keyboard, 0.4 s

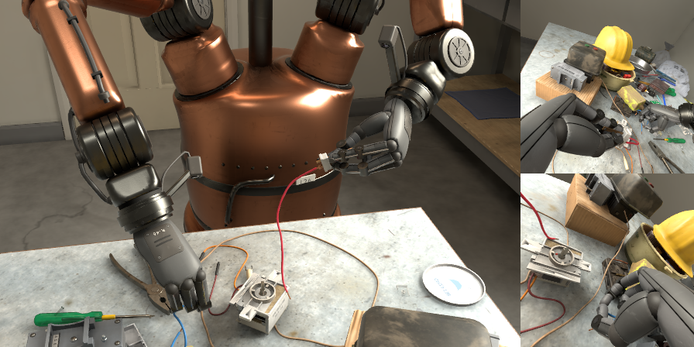R -82 474 481, 12 99 7, 51 0 -86, 0, tips 15 32 90, 16 43 92, 5 38 53, -8 37 47. L 98 338 601, -91 40 -11, -23 -24 94, 0, tips 13 -33 104, 20 -42 106, 6 -42 105, -8 -36 48. Camera 519, 0 51 86, 100 0 0

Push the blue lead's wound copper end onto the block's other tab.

R> a1 f27 w2 middle 0 -1 1
